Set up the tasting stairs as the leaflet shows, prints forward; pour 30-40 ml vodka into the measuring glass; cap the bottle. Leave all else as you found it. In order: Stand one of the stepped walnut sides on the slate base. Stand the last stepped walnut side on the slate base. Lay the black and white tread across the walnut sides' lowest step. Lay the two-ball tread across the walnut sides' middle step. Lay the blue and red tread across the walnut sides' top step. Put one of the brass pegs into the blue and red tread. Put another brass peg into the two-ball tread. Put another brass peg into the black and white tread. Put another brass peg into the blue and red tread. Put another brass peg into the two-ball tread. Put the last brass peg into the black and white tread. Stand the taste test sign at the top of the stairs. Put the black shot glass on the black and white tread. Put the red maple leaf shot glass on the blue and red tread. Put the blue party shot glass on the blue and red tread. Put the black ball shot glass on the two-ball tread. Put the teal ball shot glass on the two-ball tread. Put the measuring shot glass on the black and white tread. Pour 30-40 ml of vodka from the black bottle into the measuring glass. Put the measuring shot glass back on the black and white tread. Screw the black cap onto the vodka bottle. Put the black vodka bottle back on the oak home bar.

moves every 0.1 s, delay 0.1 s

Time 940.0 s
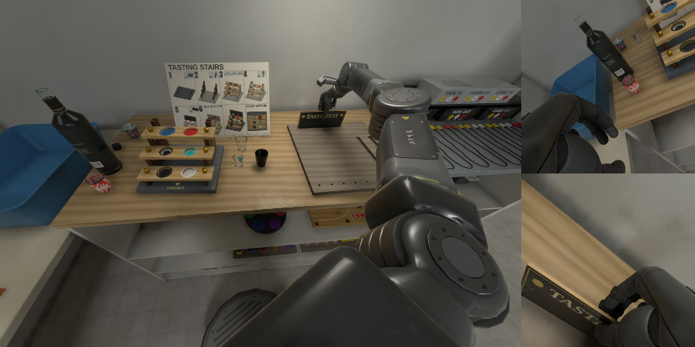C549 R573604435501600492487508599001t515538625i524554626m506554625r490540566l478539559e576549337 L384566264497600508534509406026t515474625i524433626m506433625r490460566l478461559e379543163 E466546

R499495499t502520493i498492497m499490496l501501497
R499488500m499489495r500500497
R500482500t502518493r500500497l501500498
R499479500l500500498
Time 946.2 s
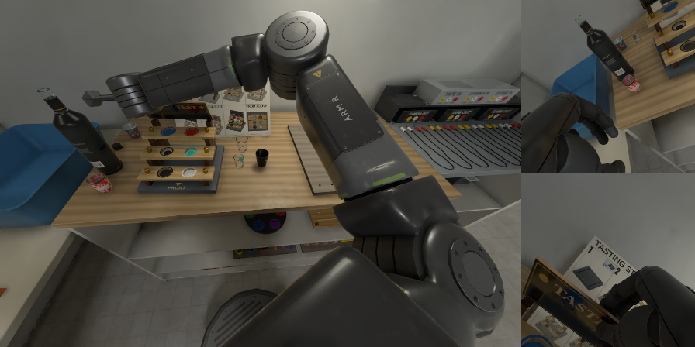C549 R431568378495586551487448585000t514539625i524554625m504552625r490543556l478542551e515523332 L384566265497600508534509406026t515474625i524433626m506433625r490460566l478461559e380543164 E466546

R501500496
R502499496
R502499496
R502498497499501500500
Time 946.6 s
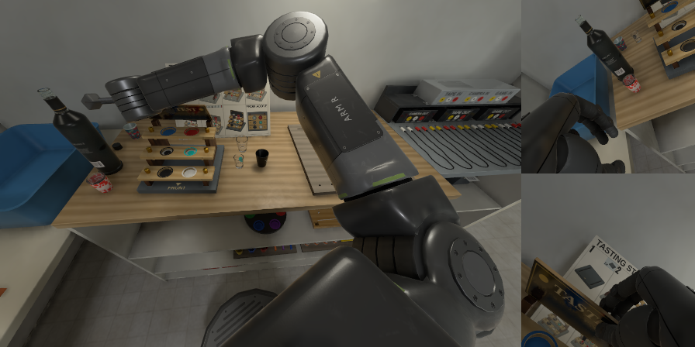C549 R431569376495586551487448585000t514539625i524554625m504552624r490543556l478542551e515523332 L384566265497600508534509406026t515474625i524433626m506433625r490460566l478461559e380543164 E466546

R502498501496501500500
R502496505492500500500
R502496510487500500500
R501495514483500500500e502501501
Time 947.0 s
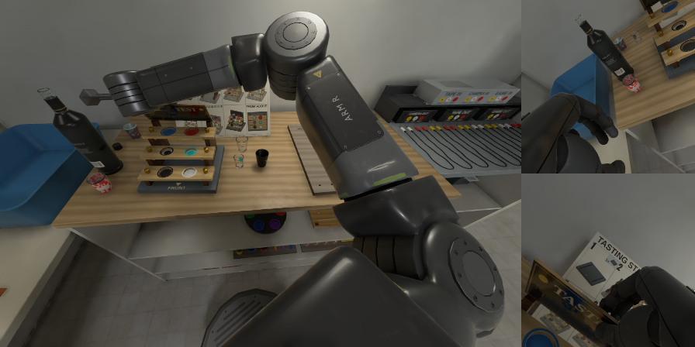C549 R431569377495588546488453588000t514539625i524554625m504552624r490543556l478542551e515523332 L384566265497600508534509406026t515474625i524433626m506433625r490460566l478461559e380543164 E466546

R501495517480500500500e499502500
R501495517479499500500
R501498515481499500500
R501500513485500500500
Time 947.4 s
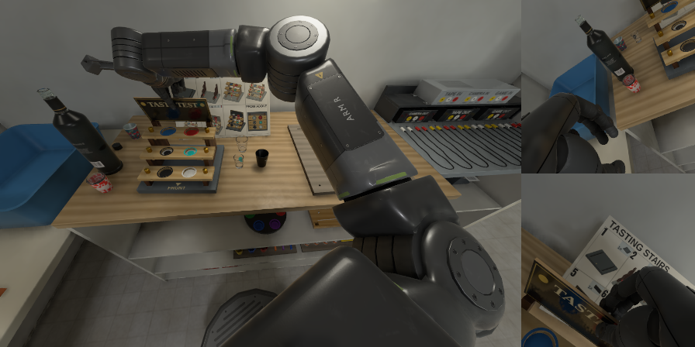C549 R431568382496598521487479597000t514539625i524554625m504552624r490543556l478542551e514524332 L384566265497600508534509406026t515474625i524433626m506433625r490460566l478461559e380543164 E466546

R501503510489500500500
R502504506493500500500
R502504504497500501500
R502503502499500501500
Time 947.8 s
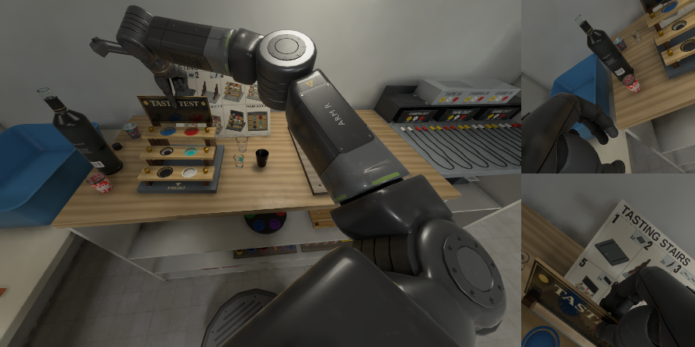C549 R430569386496600503487497599000t514539625i524554625m504552624r490543556l478542551e511528332 L384566264497600508534509406026t515474625i524433626m506433625r490460566l478461559e380543163 E466546

R502503501
R502502500500500500500
Ri498492497
hold
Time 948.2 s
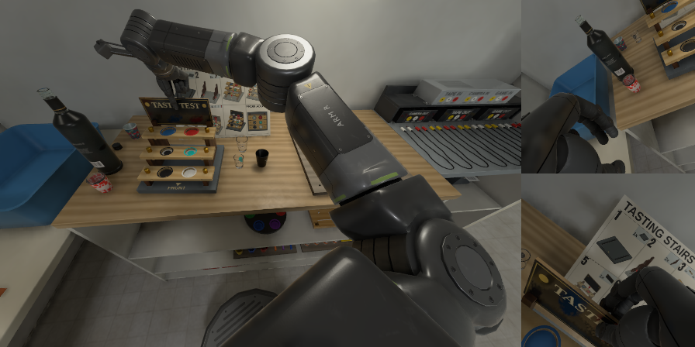C549 R430571386496600502487498599000t514539625i524554625m504552624r490543556l478542551e511529332 L384566264497600508534509406026t515474625i524433626m506433625r490460566l478461559e380543163 E466546

hold
Rt500509497i499496498m501495497
Rt501500500i501500500m500499500
Rt500499500i500501500m500501500
R501499500t500498500i500502500m499502500
Rt500498500i500502500m499502500
Rt500498500i500503500m499503500
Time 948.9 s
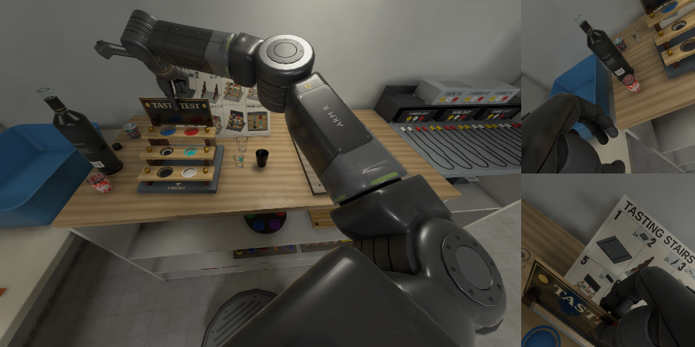C549 R430571386496600502487498599003t515537625i524556625m504554625r490543556l478542551e510529332 L384566264497600508534509406026t515474625i524433626m506433625r490460566l478461559e380543164 E466546

Rt500492499i500508500m500509500r500498504l500499503
Rt500488499i500513500m501514500
Rt500484499i500517500m502518500r500498507l501498506
Rt500483500i500519501m502519501l500499503
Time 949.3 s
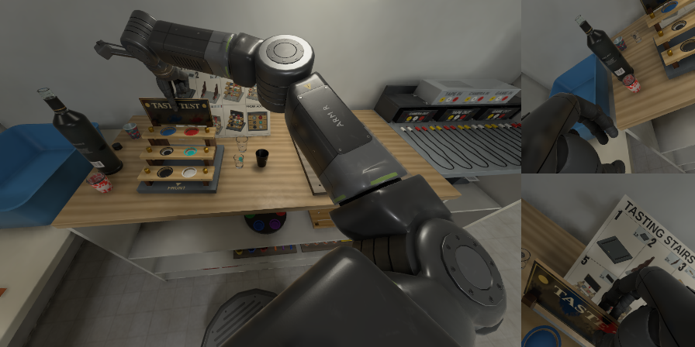C549 R430571386496600502487498599022t515528624i524566625m504565625r490541559l478541553e510529332 L384566264497600508534509406026t515474625i524433626m506433625r490460566l478461559e380543164 E466546

Rt500483500i500518500m501518500l500500503
Ri500510500m501511500r500500502l500500502
Rr500500502
Rr500500502
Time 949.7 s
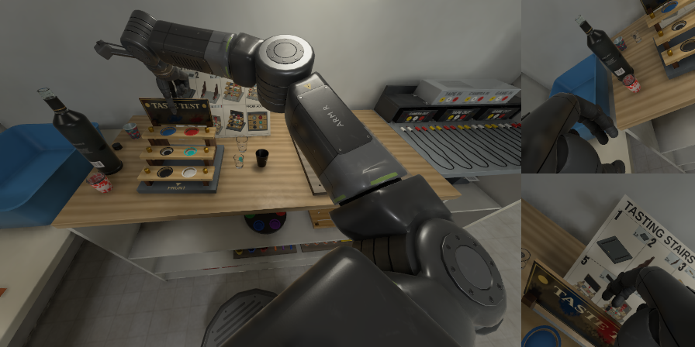C549 R430571386496600502487498599060t514510624i524585625m506584625r490541564l478540557e510529332 L384566264497600508534509406026t515474625i524433626m506433625r490460566l478461559e380543164 E466546

Rr500500502l501500501
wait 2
Rl500499501
R502496500
R502493500
R501488499
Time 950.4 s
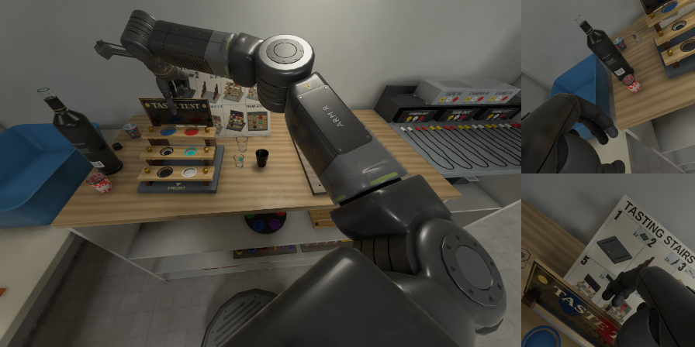C549 R431571386496600502487498599061t514508624i524585625m506585625r490541566l479539559e510529332 L384566264497600508534509406026t515474625i524433626m506433625r490460566l478461559e380543164 E466546

R501484499
R502481499
R502480500
R509482499501494500500
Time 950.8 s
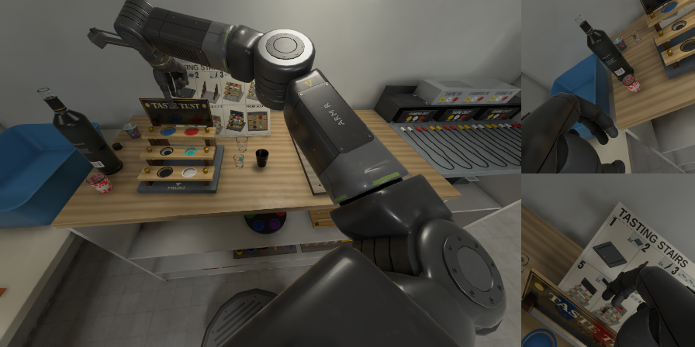C549 R431565386496600502487498599061t514508624i524585625m506585625r490541566l479539560e510527331 L384566264497600508534509406026t515474625i524433626m506433625r490460566l478461559e380543164 E466546

R523487495503484499500e539489513
R535491493505476499500e561490518
R539493491505472499500
R537494491505471499500
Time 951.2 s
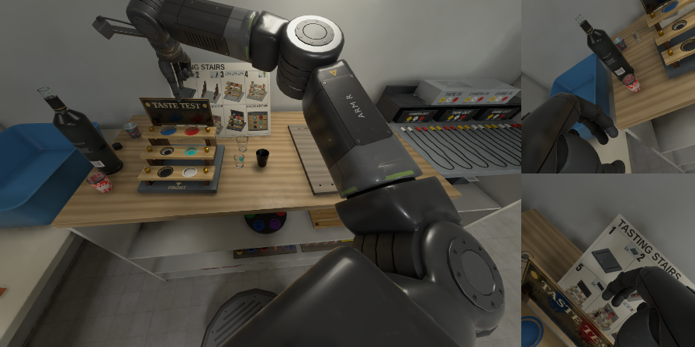C549 R438559385497600505468494594061t514508624i524585625m506585625r490541566l479539560e524523335 L385566264497600508534509406026t515474625i524433626m506433625r490460566l478461559e380543164 E466546

R534495492505470498500
R531496492505470498500
R530497492505470498500
R529497493506471499500e541511500
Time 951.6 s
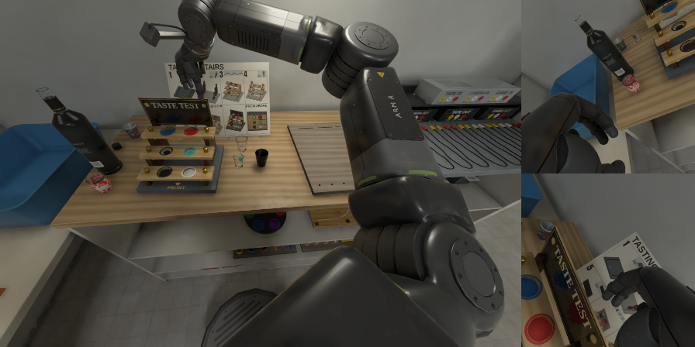C549 R451557382495599512432488572061t514508624i524585625m506585625r490541566l479539560e546526339 L384566264497600508534509406026t515474625i524433626m506433625r490460566l478461559e380543163 E466546

R529498494506471499500
R527498494505471499500
R526499494505471498500
R525500495505471498500
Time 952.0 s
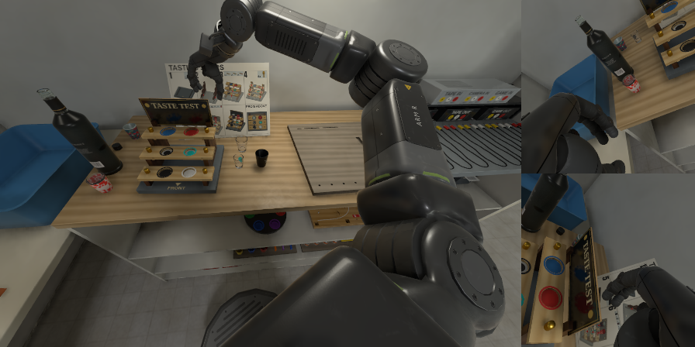C549 R463557379491598518408485537061t514508624i524585625m506585625r490541566l479539560e561532339 L384566264497600508534509406026t515474625i524433626m506433625r490460566l478461559e380543163 E466546

R525501495505471498500
R526503495506470499500
R526506494506471499500
R527510495505471498500e512510497
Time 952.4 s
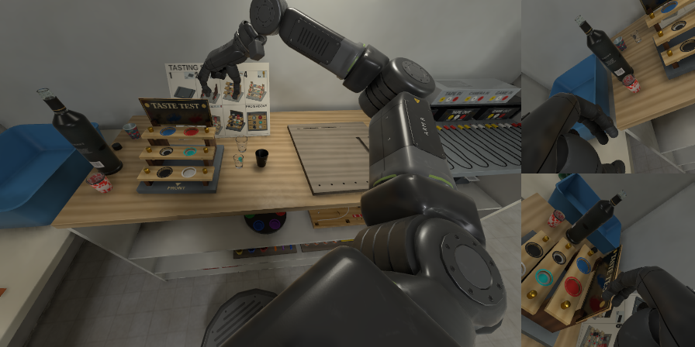C549 R473557377485597521401486495061t514508624i524585625m506585625r490541566l479539560e569538339 L384566264497600508534509406026t515474625i524433626m506433625r490460566l478461559e380543163 E466546

R527514495505471498500
R528522494505471498500
R529533494505472498500
R530541494505475498500
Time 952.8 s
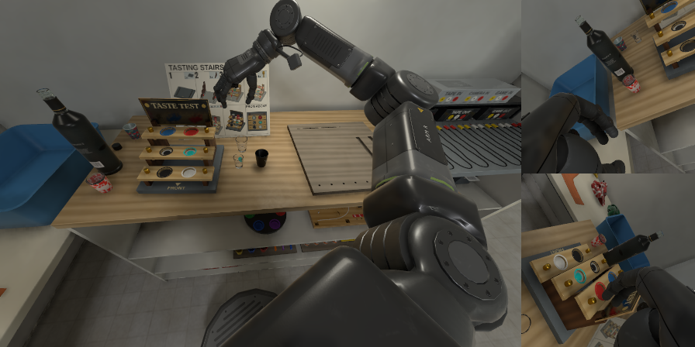C549 R484564375478595521412490454061t514508624i524585625m506585625r490541566l479539560e574543338 L384566264497600508534509406026t515474625i524433626m506433625r490460566l478461559e380543163 E466546

R529546494505477498500
R528548494504479499500
R527548494504479499500e513513494
R525547495504481499500
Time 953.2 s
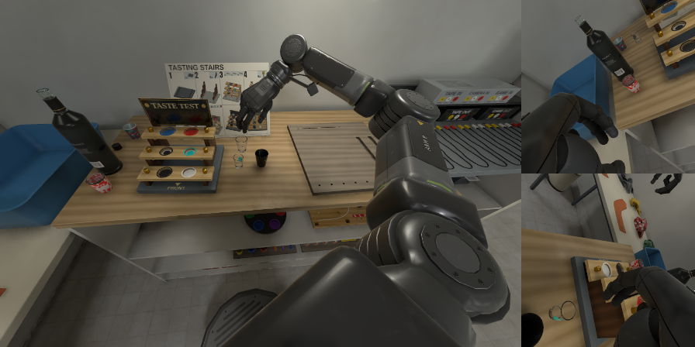C549 R495582373473594519432496427061t514508624i524585625m506585625r490541566l479539560e579551336 L384566264497600508534509406026t515474625i524433626m506433625r490460566l478461559e379543163 E466546

R518541496503486499500
R511532498501491499500
R505516499
hold
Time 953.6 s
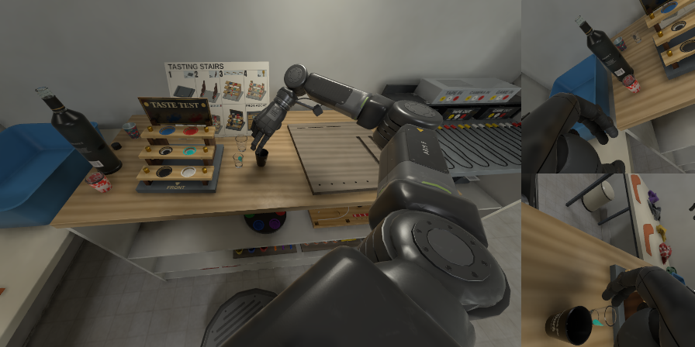C549 R503599371470594517449499414061t514508624i524585625m506585625r490541566l479539560e583556334 L384565264497600508534509406026t515474625i524433626m506433625r490460566l478461559e379543163 E466546

hold
hold
hold
R499499500
R498499500
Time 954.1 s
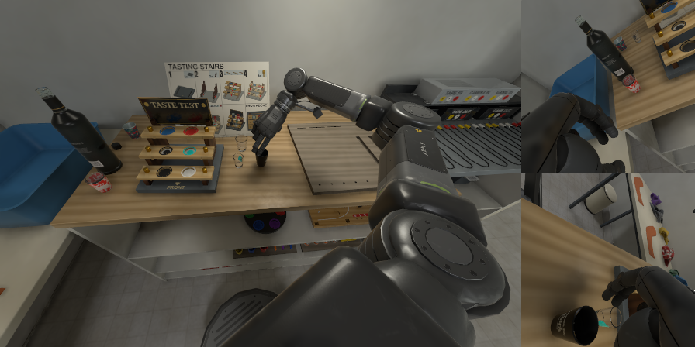C549 R504600371470594517450499413061t514508624i524585625m506585625r490541566l479539560e583556335 L384566264497600508534509406026t515474625i524433626m506433625r490460566l478461559e379543163 E466546

hold
hold
hold
R500509500
R500518500
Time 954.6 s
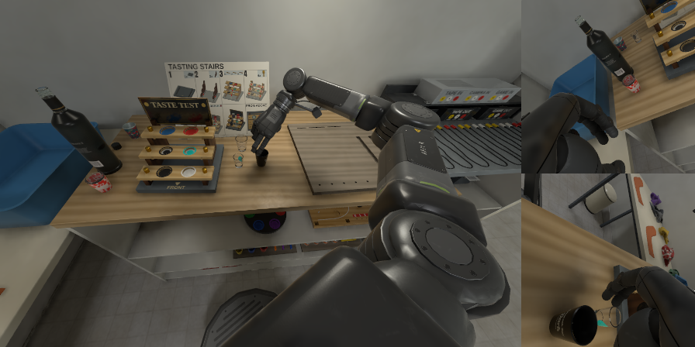C549 R503600371470594517450499413061t514508624i524585625m506585625r490541566l479539560e582556335 L384566264497600508534509406026t515474625i524433626m506433625r490460566l478461559e379543163 E466546

R500519500
R500515500
R500512500
R500510500
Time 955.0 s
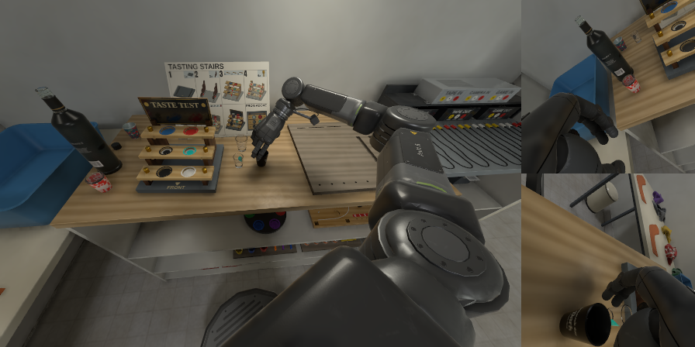C549 R503606371470594517450499413061t514508624i524585625m506585625r490541566l479539560e582558335 L384566264497600508534509406026t515474625i524433626m506433625r490460566l478461559e379543163 E466546

R500506500
R500502499
hold
hold
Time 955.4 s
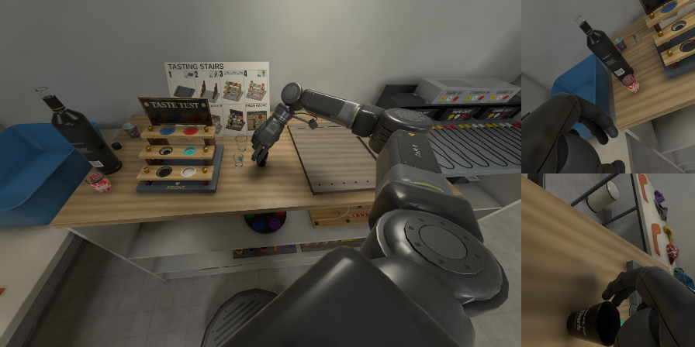C549 R503610372470594517450499413061t514508624i524585625m506585625r490541566l479539560e582559335 L384566264497600508534509406026t515474625i524433626m506433625r490460566l478461559e379543163 E466546

Rt501503500i500497500m500497500
Rt501505500i500495500m500495500
hold
Rt500505500i500495500m500495500
Rt500504500i500495500m500495500
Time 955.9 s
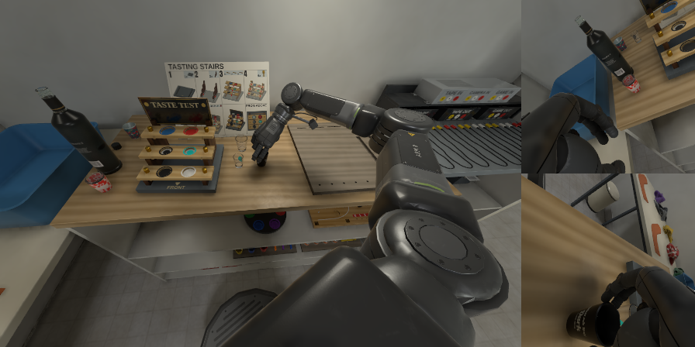C549 R503610371470594517450499413053t515513624i524580626m506580625r490541566l479539560e582559335 L384566264497600508534509406026t515474625i524433626m506433625r490460566l478461559e379543163 E466546

Rt500504500i500495500m500495500
Rt500504500i500495500m500495500
Rt500504500i500494500m500495500
Rt500502500i500499500m500499500
Rt500508499i499497499m500498499r500500499l500500499
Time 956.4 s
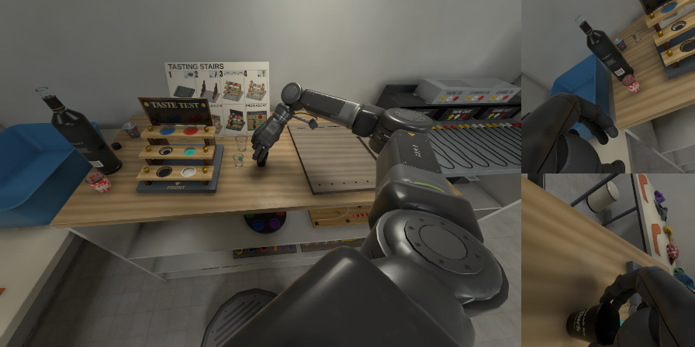C549 R503610371470594517450499413044t515516624i524575626m506575625r490541566l479539560e582559335 L384566264497600508534509406026t515474625i524433626m506433625r490460566l478461559e379543163 E466546

Rt501514498i499495499m500496499r500500497l501500497
Rt501515497i499493498m500494498
R500497500t501515497i499491498m500492498r500500497
R500490500i499491499r500500497l501501497
R499480499e500492500
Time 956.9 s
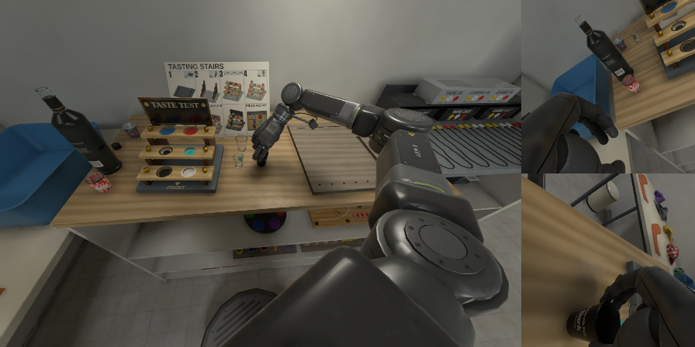C549 R503610371470594517450499413042t515518624i524574625m506574625r490540563l479539557e582559335 L384566264497600508534509406026t515474625i524433626m506433625r490460566l478461559e379543163 E466546

R492472496501503500500t501515498r500500497e501488500
R482466493501507500500r500500497l500500498
R472464490500510500500
R465460488500512500500r500501497l500500498
